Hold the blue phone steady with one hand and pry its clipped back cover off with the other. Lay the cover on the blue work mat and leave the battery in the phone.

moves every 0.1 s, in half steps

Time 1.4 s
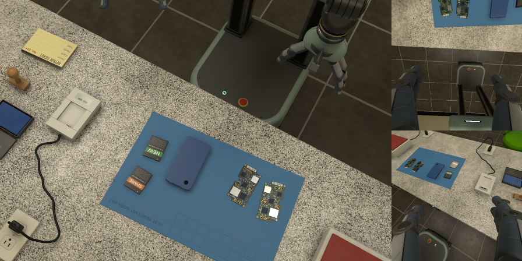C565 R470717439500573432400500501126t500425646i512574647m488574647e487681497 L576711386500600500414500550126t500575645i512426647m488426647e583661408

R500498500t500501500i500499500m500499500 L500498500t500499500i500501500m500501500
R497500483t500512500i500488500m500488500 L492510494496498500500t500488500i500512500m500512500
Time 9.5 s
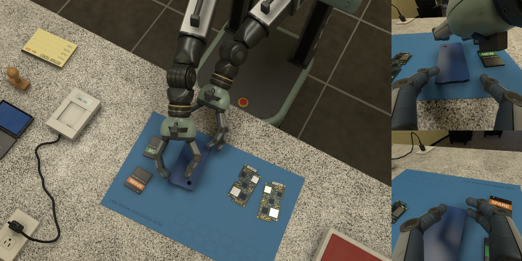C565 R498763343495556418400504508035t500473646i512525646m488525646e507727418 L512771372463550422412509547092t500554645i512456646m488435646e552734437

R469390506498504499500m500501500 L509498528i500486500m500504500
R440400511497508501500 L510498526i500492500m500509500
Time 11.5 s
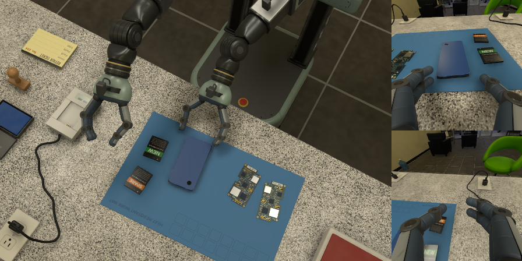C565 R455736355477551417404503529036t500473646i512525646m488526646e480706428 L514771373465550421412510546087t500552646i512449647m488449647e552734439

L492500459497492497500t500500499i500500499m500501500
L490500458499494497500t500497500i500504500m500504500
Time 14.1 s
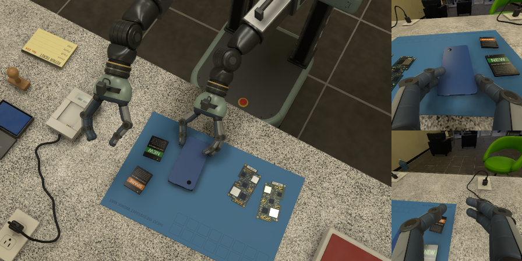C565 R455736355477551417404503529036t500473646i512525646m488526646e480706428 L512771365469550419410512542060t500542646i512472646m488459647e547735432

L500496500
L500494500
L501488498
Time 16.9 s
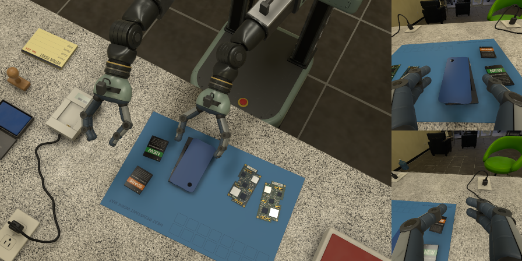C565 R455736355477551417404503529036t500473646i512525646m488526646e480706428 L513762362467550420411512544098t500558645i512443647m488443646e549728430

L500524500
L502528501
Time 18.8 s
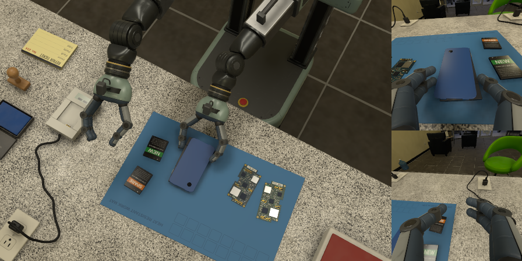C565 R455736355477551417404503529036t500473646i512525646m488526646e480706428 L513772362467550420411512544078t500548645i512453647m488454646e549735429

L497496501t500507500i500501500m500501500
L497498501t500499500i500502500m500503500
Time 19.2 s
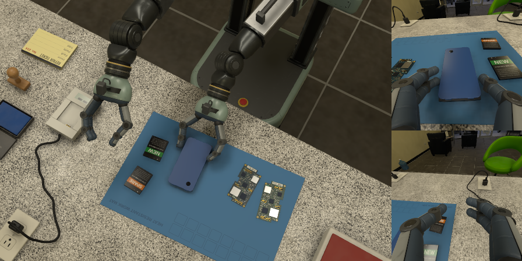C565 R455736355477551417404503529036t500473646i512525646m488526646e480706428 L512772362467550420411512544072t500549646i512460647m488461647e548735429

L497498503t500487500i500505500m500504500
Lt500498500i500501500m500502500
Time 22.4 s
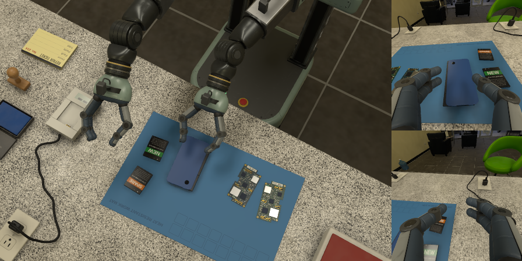C565 R455736355477551417404503529036t500473646i512525646m488526646e480706428 L511760362467550420411512544064t500541646i512460647m488460647e548726430

L498502499
L498504499500502500500
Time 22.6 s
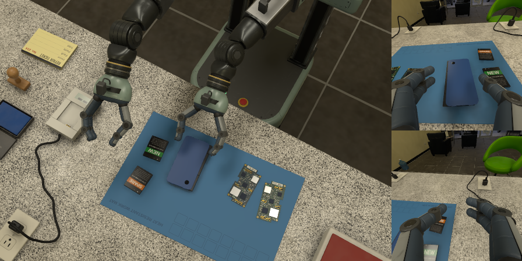C565 R455736355477551417404503529036t500473646i512525646m488526646e480706428 L511760362467550420411512544087t500552646i512449647m488449647e548726430

L498506499
L498508499500504500500i500499500
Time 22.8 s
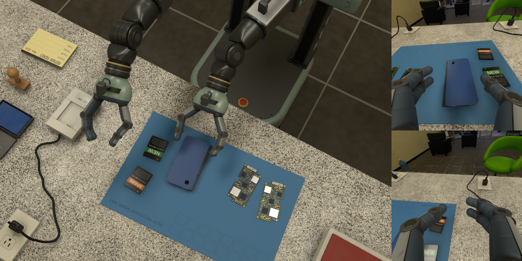C565 R455736355477551417404503529036t500473646i512525646m488526646e480706428 L511761362467550420411512545090t500554646i512447646m488447647e548726430

L496510498
L496512498
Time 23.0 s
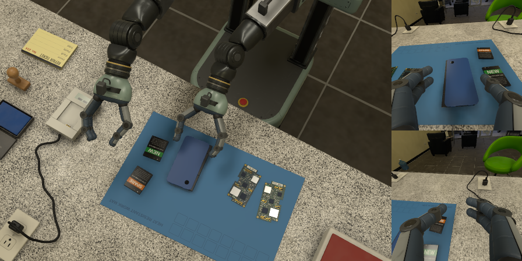C565 R455736355477551417404503529036t500473646i512525646m488526646e480706428 L510762362466550420412512545090t500554646i512447647m488447647e548727429

L496514498498502499500
L498514499
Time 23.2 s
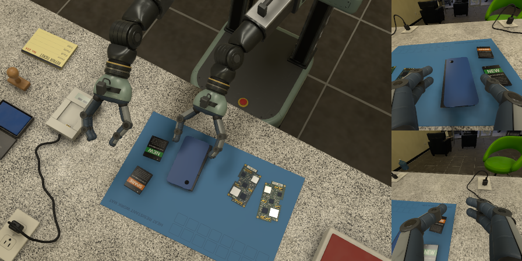C565 R455736355477551417404503529036t500473646i512525646m488526646e480706428 L510763362466550420412513546090t500554646i512447647m488447647e548728429

L497518501500502500500
L497520501
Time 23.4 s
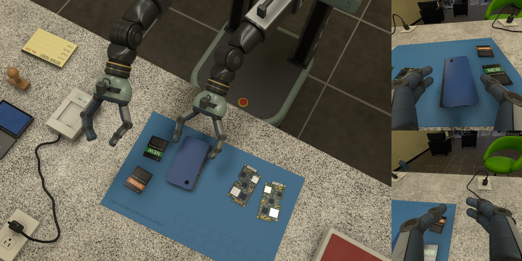C565 R455736355477551417404503529036t500473646i512525646m488526646e480706428 L510765362465550420412513546090t500554646i512447647m488447647e547729429

L500524500
L500526500
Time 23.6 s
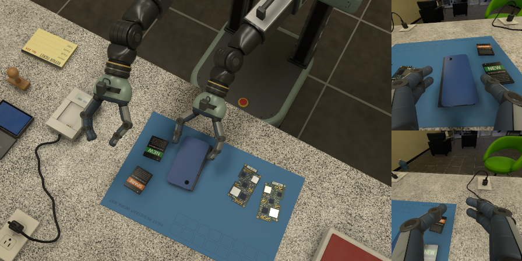C565 R455736355477551417404503529036t500473646i512525646m488526646e480706428 L510767362465550421412513546090t500554646i512447647m488447647e547731429

L500526500
L500524500
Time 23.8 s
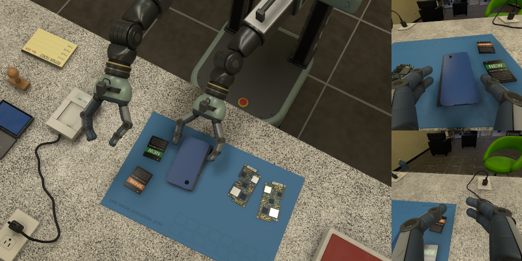C565 R455736355477551417404503529036t500473646i512525646m488526646e480706428 L510769362465550421412513546090t500554646i512447647m488447647e547732429

L500520500
L502516501
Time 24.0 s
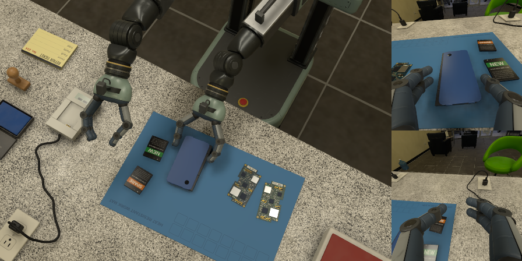C565 R455736355477551417404503529036t500473646i512525646m488526646e480706428 L510771362465550421412513546090t500554646i512447647m488447647e547734428

hold
hold
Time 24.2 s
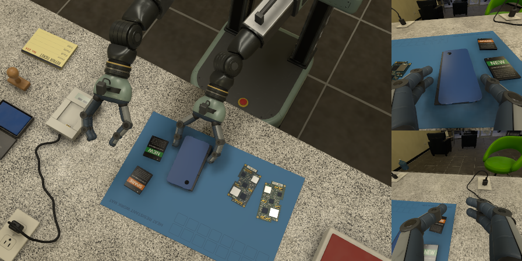C565 R455736355477551417404503529036t500473646i512525646m488526646e480706428 L510771362465550421412513546090t500554646i512447647m488447647e547735428

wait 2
L500500500t500491500i500509500m500507500
Lt500487500i500512500m500511500
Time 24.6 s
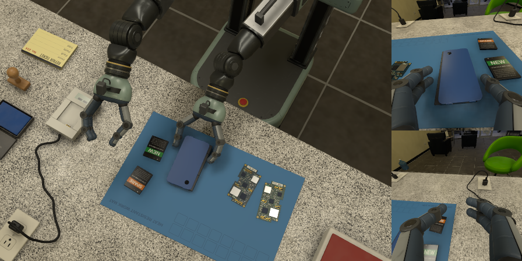C565 R455736355477551417404503529036t500473646i512525646m488526646e480706428 L510772362465550421412513546088t500553646i512448647m488448647e547735428

L501500498i500512500m500511500
L503500499i500512500m500511500
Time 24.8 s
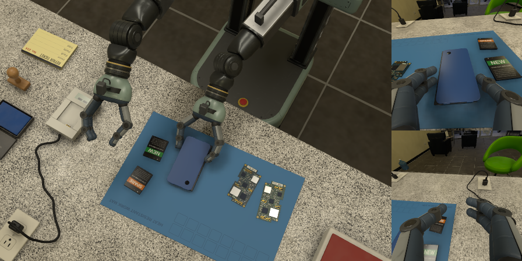C565 R455736355477551417404503529036t500473646i512525646m488526646e480706428 L510772362465550421412513546071t500544646i512457647m488455647e547735428

L503500497499500497500t500497500i500505500m500499500
Lt500509500i500505500
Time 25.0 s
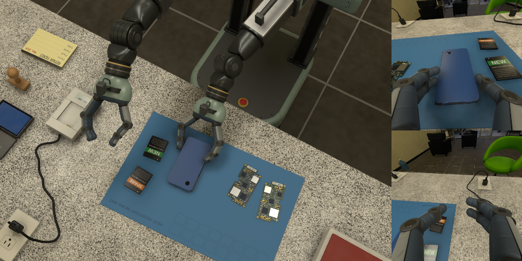C565 R455736355477551417404503529036t500473646i512525646m488526646e480706428 L510772361465550421412513546066t500543646i512462647m488457647e548735428

Lt500505500i500501500m500501500
Lt500498499i500506499m500508499
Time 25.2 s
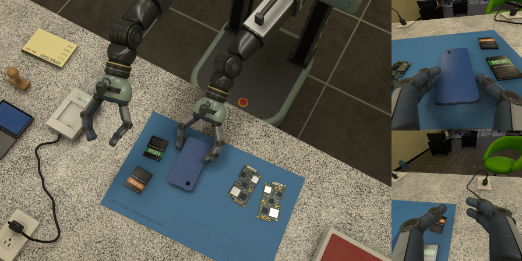C565 R455736355477551417404503529036t500473646i512525646m488526646e480706428 L510772361466550421412514546071t500547646i512463647m488455647e547735428

Lt500493499m500509499
Lt500494500
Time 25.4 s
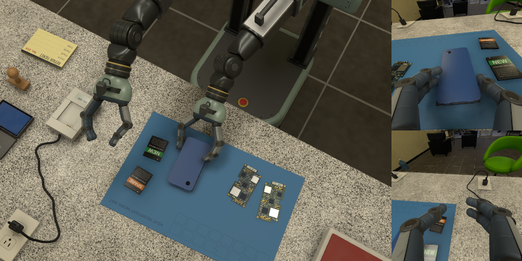C565 R455736355477551417404503529036t500473646i512525646m488526646e480706428 L510772361466550420412514546065t500544645i512466646m488459646e547735428

Lt500495500i500504500m500507500
L502498501t500495500m500508500
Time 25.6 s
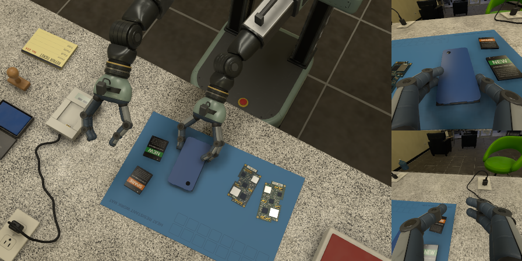C565 R455736355477551417404503529036t500473646i512525646m488526646e480706428 L510772361466550420413514546063t500544645i512469646m488459647e547735428

Li500503500
Lt500495500
L500498500m500508499
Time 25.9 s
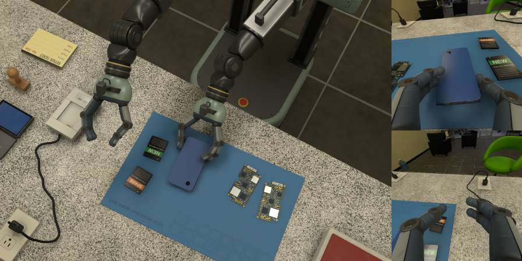C565 R455736355477551417404503529036t500473646i512525646m488526646e480706428 L511772361466550420413514546062t500543645i512471646m488459647e548735428

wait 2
L500496500
L500492500
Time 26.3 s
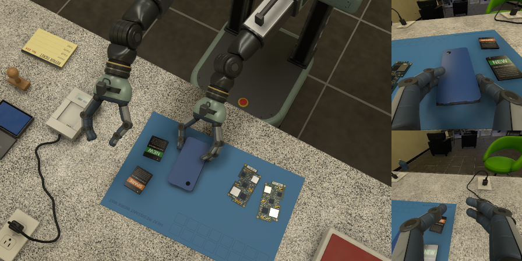C565 R455736355477551417404503529036t500473646i512525646m488526646e480706428 L510772361466550420413514546062t500543645i512471646m488459647e547735428

L500488500
L500484500
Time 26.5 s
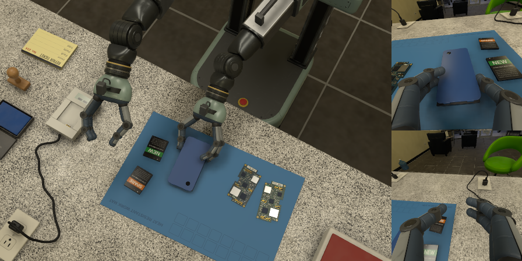C565 R455736355477551417404503529036t500473646i512525646m488526646e480706428 L510771361466550420413514546062t500543645i512471646m488459647e547735428

L499480497
L499476497
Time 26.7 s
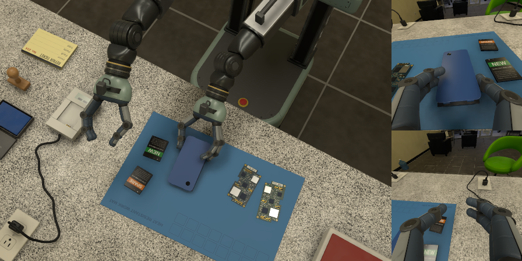C565 R455736355477551417404503529036t500473646i512525646m488526646e480706428 L510770361466550420413514546062t500544645i512471646m488459647e547734428

L501474498
L500474500
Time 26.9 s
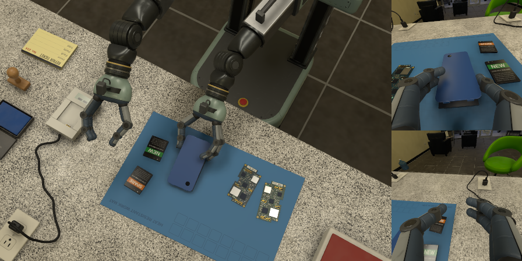C565 R455736355477551417404503529036t500473646i512525646m488526646e480706428 L510768361466550420413514546062t500544645i512471646m488459647e547732428

hold
L500488500
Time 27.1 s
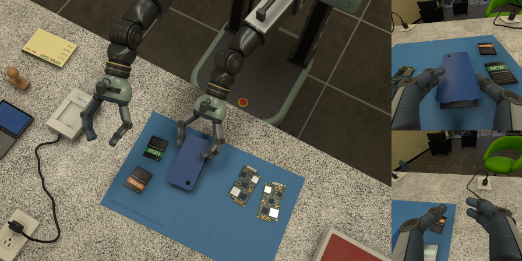C565 R455736355477551417404503529036t500473646i512525646m488526646e480706428 L510767361466550421412514546062t500544645i512471646m488459647e547731428

hold
hold
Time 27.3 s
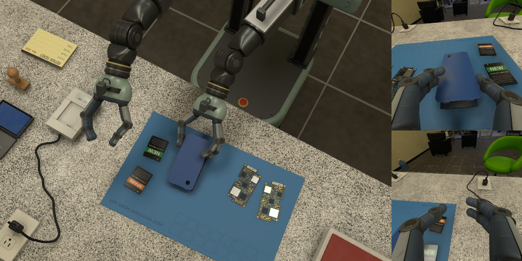C565 R455736355477551417404503529036t500473646i512525646m488526646e480706428 L510766361466550421413514546062t500544645i512471646m488459647e547731428

hold
L506484487502508501500
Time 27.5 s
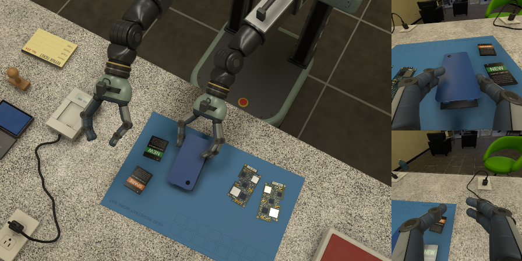C565 R455736355477551417404503529036t500473646i512525646m488526646e480706428 L510766361466550421413514547062t500544645i512471646m488459647e547731428

L511472470503518499500
L520470450503530499500
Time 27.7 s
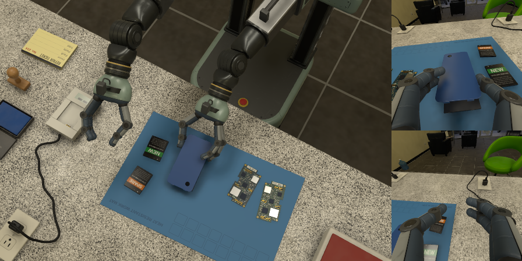C565 R455736355477551417404503529036t500473646i512525646m488526646e480706428 L511764358462551423415513551062t500544645i512471646m488459647e549729426

L525476434503538497500
L528482423503544499500
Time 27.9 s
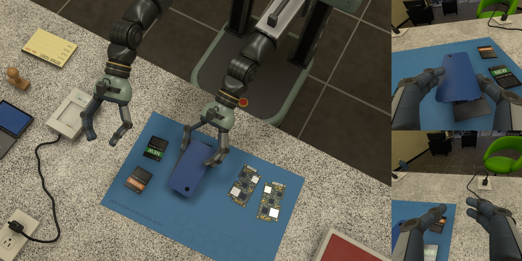C565 R455736355477551417404503529036t500473646i512525646m488526646e480706428 L513763353455553428421513559062t500544645i512471646m488460647e553727420

L528486418501548498500
L528486418501548498500
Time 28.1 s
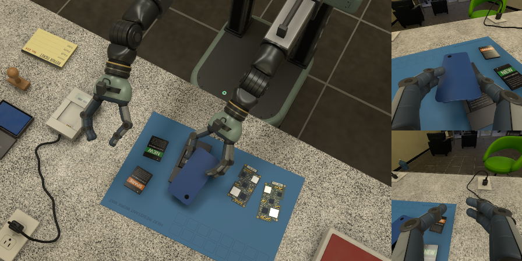C565 R455736355477551417404503529036t500473646i512525646m488526646e480706428 L515762347447554435429513569062t500544645i512471646m488460647e559726411

L525486419501550498500
L525486419503550499500
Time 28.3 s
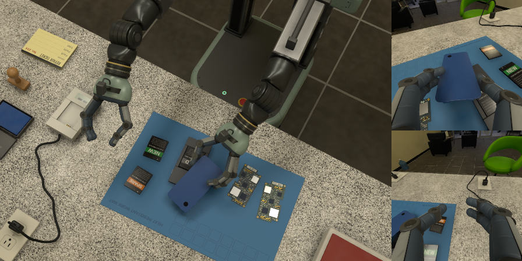C565 R455736355477551417404503529036t500473646i512525646m488526646e480706428 L517762341439555442438513578062t500544645i512471646m488460647e564725401

L526488417502550501500
L528492418502548501500
